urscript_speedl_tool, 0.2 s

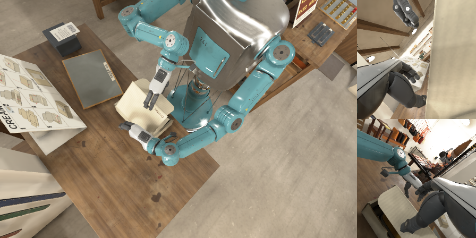R 14 636 315, -9 98 -15, -49 -17 -85, 80, tips 15 -1 125, 21 94 126, 5 94 125. L -89 741 208, -51 81 29, 70 59 -40, 46, tips 15 -16 124, 21 -77 126, 5 -77 125. Base. Camera 822, 15 93 34, 99 -16 0

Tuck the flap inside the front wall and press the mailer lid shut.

speedl(in_tool([-0.003, 0.007, 0.014, 0.00, 0.00, 0.00]), a=5) # right
rq_move(42) # right
set_thumb([0.000, 0.000, 0.000]) # right
set_index([0.000, 0.000, 0.000]) # right
set_middle([0.000, 0.000, 0.000]) # right
speedl(in_tool([0.007, 0.002, -0.002, 0.00, 0.00, 0.00]), a=5) # left
rq_move(132) # left
set_thumb([0.000, 0.000, 0.000]) # left
set_index([0.000, 0.000, 0.000]) # left
set_middle([0.000, 0.000, 0.000]) # left
set_base([0.000, 0.000, 0.00])
